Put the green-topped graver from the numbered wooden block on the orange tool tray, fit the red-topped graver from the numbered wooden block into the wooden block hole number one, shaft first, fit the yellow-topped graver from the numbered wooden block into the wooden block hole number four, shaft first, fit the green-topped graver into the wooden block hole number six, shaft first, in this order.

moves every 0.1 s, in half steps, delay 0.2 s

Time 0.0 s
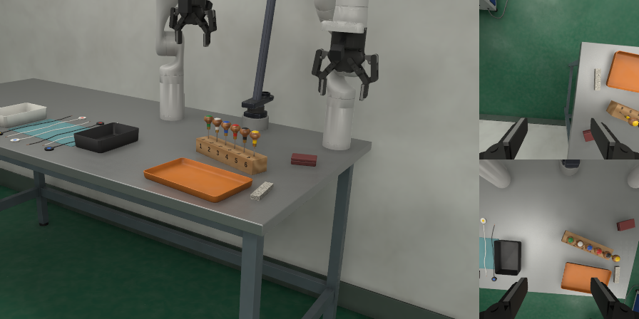C519 R470544633500600500590500456085e444453707 L564559539500600500410500544085e548470615

hold
R502504499499504503500
R504508500499508503496
R507516501499516507500
R508526499496526512497
R515534500493530514500
R513534501493534516496e540504497
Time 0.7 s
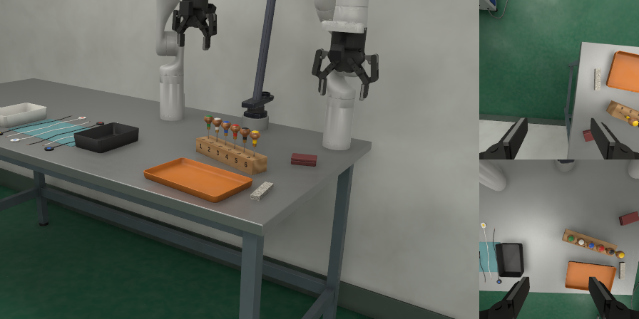C519 R471547633494600499583504445078e447454706 L564559539500600500410500544085e548470615

R515532500493534516500e552506494
R513534499493534516497e547510488
R515534500493534516500
R515536500493534516497
R515534500493534516500
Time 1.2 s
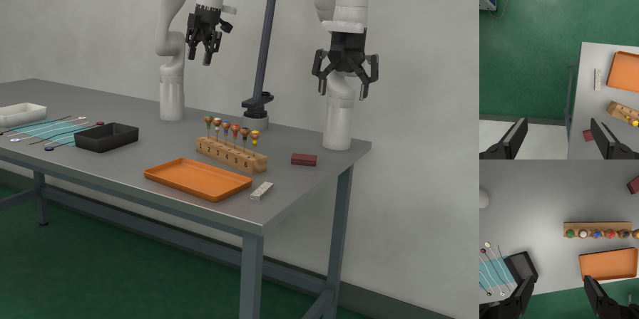C519 R475556633480598497562510422071e456455704 L564559539500600500410500544085e548470615

R513534499493534516497
R514534498493532516500
R514536498493534516496
R515536500493534516500
R513536499495534515497
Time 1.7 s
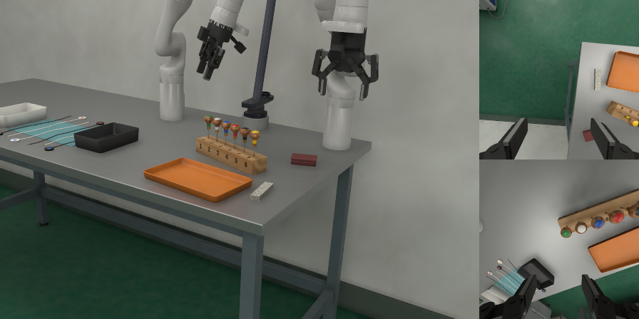C519 R479566633465594500531512406062e468461696 L564559539500600500410500544085e548470615

R514534498494534513500
R513534499493534516497
R515536500493534516500
R514536498495534515497e556546473
R513534499495532515500e551548473
